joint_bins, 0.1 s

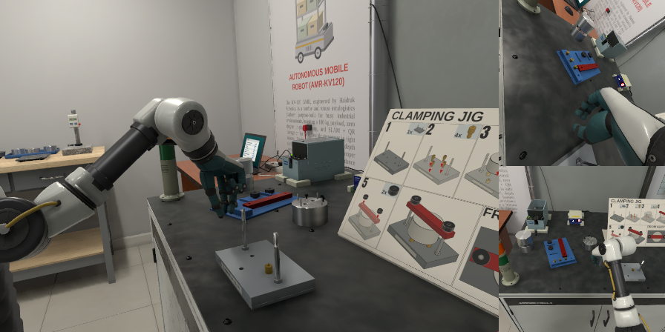R joints 33 25 96 36 -91 -28, 557 -349 60, 5 -14 -99, 85 52 -3, 14, tips 15 32 124, 23 61 126, 7 61 126, -10 41 66, -22 39 60. Torso joints 362. Base. Camera 218 -953 282, 55 81 -19, 82 -57 -6

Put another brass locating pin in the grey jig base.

128 127 128 127 128 128 38 128 128 128 128 128 128 128 128 128 128 128 128 128 128 128 128 139 141 125
